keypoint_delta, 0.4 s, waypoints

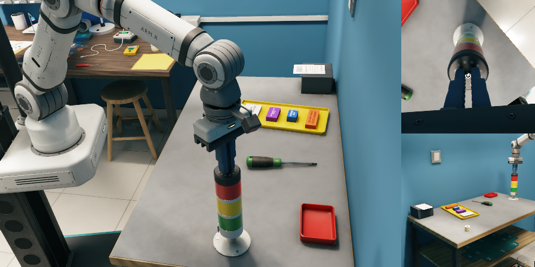R 6 507 617, 1 100 0, -79 0 -61, 7. Camera 748, -5 57 82, 100 9 0

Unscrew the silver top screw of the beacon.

R500500500510501512491501488
